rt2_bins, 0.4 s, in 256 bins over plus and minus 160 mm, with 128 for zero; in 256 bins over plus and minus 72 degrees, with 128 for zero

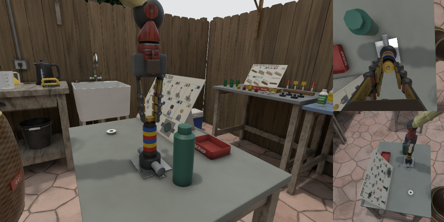R 586 -29 177, 0 -1 -100, -100 -8 0, 27. Base. Camera 481 -540 338, 29 92 -27, 96 -29 2

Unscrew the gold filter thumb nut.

0 128 128 128 128 128 211 255 128 128 128
